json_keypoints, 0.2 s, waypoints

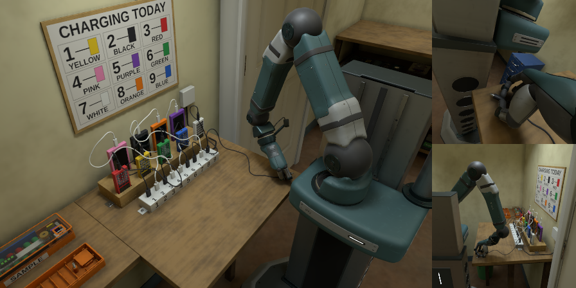R -31 -205 0, -28 25 -93, 68 74 0, 0, tips 18 34 106, 23 54 109, 6 44 66. Base. Camera 743 192 749, -59 -56 -59, -69 73 0
{"arm": {"points": [2.5, -234.8, 111.6, -37.7, -211.9, 0.4, -24.2, -197.2, 0.3], "thumb": [17.8, 34.3, 106.3], "index": [22.7, 53.6, 108.7], "middle": [6.5, 43.5, 66.1]}, "base": [0.0, 0.0, 0.000]}

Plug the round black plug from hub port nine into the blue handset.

{"arm": {"points": [4.2, -234.6, 133.4, -36.7, -212.3, 22.3, -23.2, -197.6, 22.1], "thumb": [17.8, 36.8, 103.8], "index": [20.7, 45.5, 103.5], "middle": [6.5, 43.5, 63.7]}}
